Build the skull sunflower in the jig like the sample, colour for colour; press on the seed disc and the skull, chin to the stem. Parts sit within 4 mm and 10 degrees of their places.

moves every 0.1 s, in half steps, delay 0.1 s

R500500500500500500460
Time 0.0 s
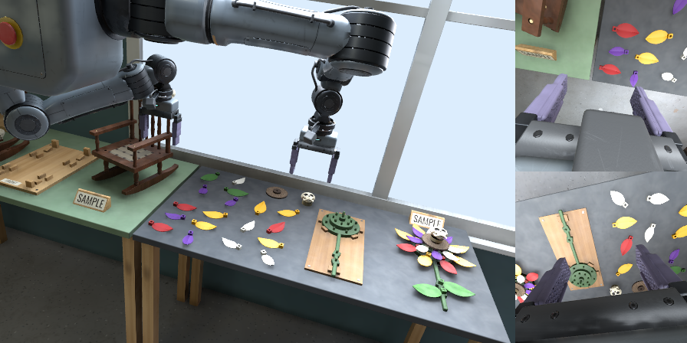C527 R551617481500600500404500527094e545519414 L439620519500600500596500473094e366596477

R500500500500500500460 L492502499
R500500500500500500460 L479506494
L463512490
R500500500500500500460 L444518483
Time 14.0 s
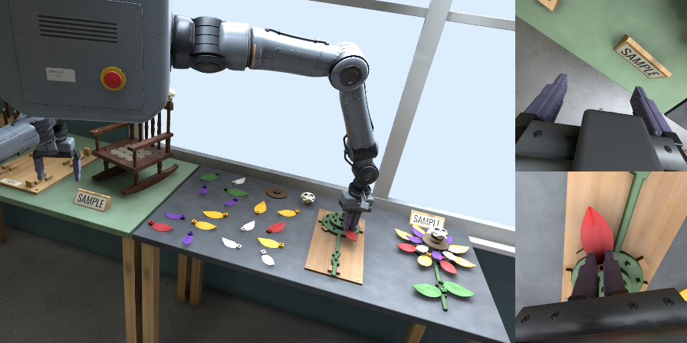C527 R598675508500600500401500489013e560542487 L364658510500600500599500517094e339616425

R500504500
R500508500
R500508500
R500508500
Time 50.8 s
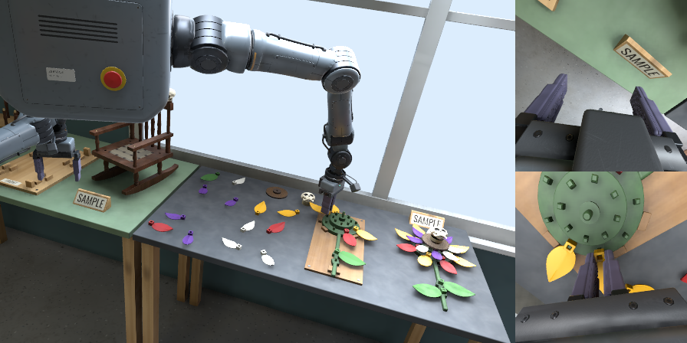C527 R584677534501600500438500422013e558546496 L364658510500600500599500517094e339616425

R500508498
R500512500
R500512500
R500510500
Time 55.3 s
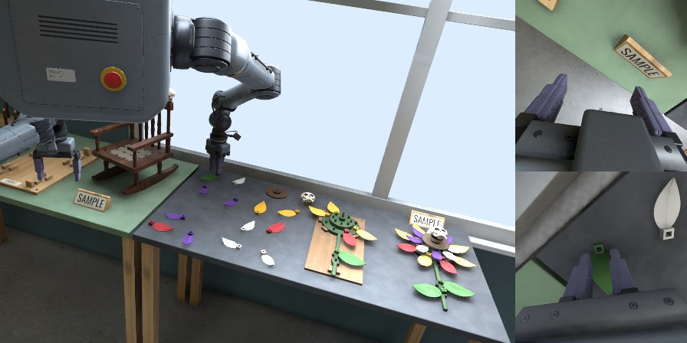C527 R480680596500600500573500431027e515571544 L364658510500600500599500517094e339616425

R504520504500498500500
R502520502
R500516502
hold
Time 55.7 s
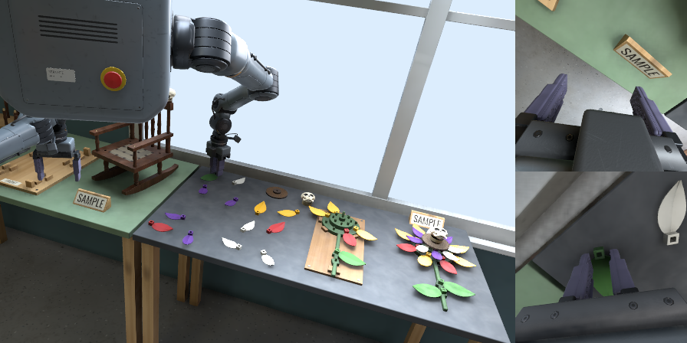C527 R480684596500600500573500432027e513573544 L364658510500600500599500517094e339616425

hold
R500500500500500500483
hold
R500500500
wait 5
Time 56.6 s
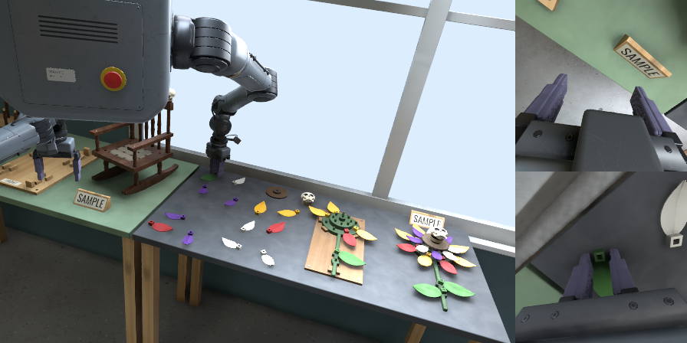C527 R480685596500600500573500432027e512573544 L364658510500600500599500517094e339616425

hold
hold
R500498500500500500496
R504488496500500500496
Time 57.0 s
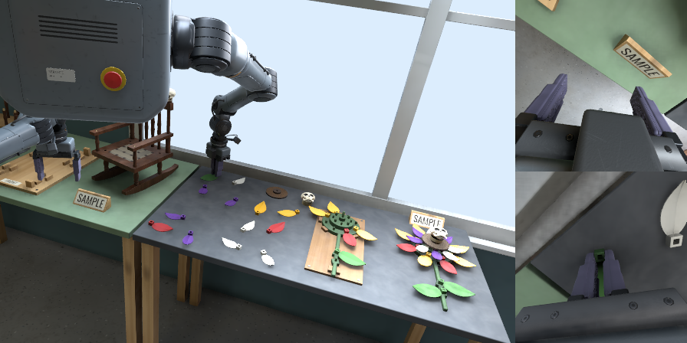C527 R480685596500600500573500432013e512573544 L364658510500600500599500517094e339616425

R511478489500500500504e524480496
R525476469500504500500
R539478450498508500500
R554480432498512502500
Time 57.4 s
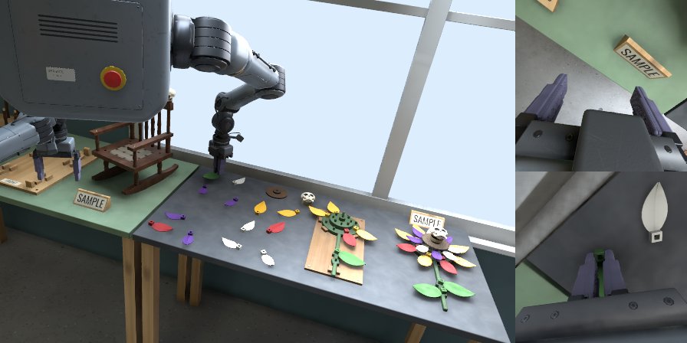C527 R484680592500600501572500430013e518570543 L364658511500600500599500517094e339616425

R563482423500516502500
R566486419500516500500
R564488419500516500500
R562490419500518500500
